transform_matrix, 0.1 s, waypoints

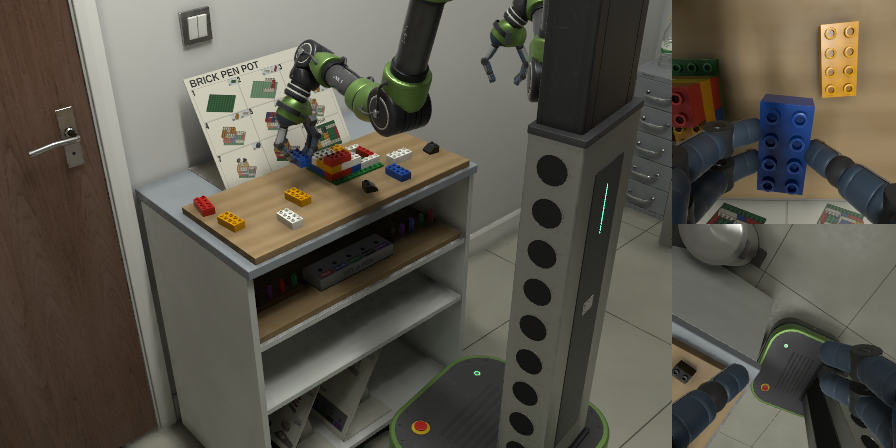R 287 -396 205, 0 0 -100, -87 -50 0, 46, tips 0 -32 145, 12 31 147, -12 31 147. L 536 134 112, -1 -5 -100, 27 96 -5, 25, tips 0 21 144, 12 -21 146, -12 -21 147. Base. Camera -683 1331 930, 58 -63 -51, -75 -66 -3
right matrix: 0.501 -0.866 -0.004 0.287 -0.866 -0.501 0.001 -0.396 -0.003 0.003 -1.000 0.205; gripper: 0.046; thumb: 0.000 -0.032 0.145; index: 0.012 0.031 0.147; middle: -0.012 0.031 0.147
left matrix: -0.962 0.274 -0.013 0.536 0.275 0.960 -0.053 0.134 -0.002 -0.054 -0.999 0.112; gripper: 0.025; thumb: 0.000 0.021 0.144; index: 0.012 -0.021 0.146; middle: -0.012 -0.021 0.147
base: 0.000 0.000 0.000

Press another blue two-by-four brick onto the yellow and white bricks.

right matrix: 0.500 -0.866 -0.005 0.286 -0.866 -0.500 0.007 -0.396 -0.008 0.001 -1.000 0.205; index: 0.012 0.032 0.146; middle: -0.012 0.032 0.146
left matrix: -0.964 0.267 -0.017 0.547 0.268 0.962 -0.059 0.061 0.001 -0.061 -0.998 0.119; gripper: 0.011; thumb: 0.000 -0.009 0.129; index: 0.012 0.005 0.136; middle: -0.012 0.006 0.135
